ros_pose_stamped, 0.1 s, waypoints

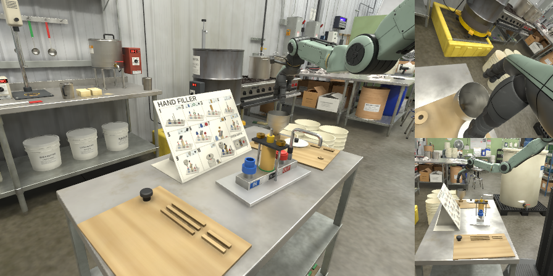R 756 -369 226, 0 2 -100, 70 -71 -1, 115, tips 19 -13 147, 31 125 149, 8 125 150, -13 48 80. Base. Camera 121 613 437, 71 -60 -36, -64 -77 3
pose: {position: {x: 0.7555, y: -0.3690, z: 0.2260}, orientation: {x: -0.925, y: -0.380, z: -0.003, w: 0.009}}
gripper: {position: 0.1152}
thumb: {thumb_x: 0.0191, thumb_y: -0.0135, thumb_z: 0.1473}
index: {index_x: 0.0309, index_y: 0.1253, index_z: 0.1492}
middle: {middle_x: 0.0080, middle_y: 0.1253, middle_z: 0.1497}
ring: {ring_x: -0.0134, ring_y: 0.0482, ring_z: 0.0796}
base: {forward: 0.0000, left: 0.0000, turn_left: 0.000}

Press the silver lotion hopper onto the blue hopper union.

pose: {position: {x: 0.7678, y: -0.3938, z: 0.2218}, orientation: {x: -0.911, y: -0.412, z: -0.002, w: 0.000}}
gripper: {position: 0.1151}
thumb: {thumb_x: 0.0199, thumb_y: -0.0132, thumb_z: 0.1468}
index: {index_x: 0.0308, index_y: 0.1258, index_z: 0.1487}
middle: {middle_x: 0.0080, middle_y: 0.1250, middle_z: 0.1496}
base: {forward: 0.0001, left: 0.0000, turn_left: 0.000}
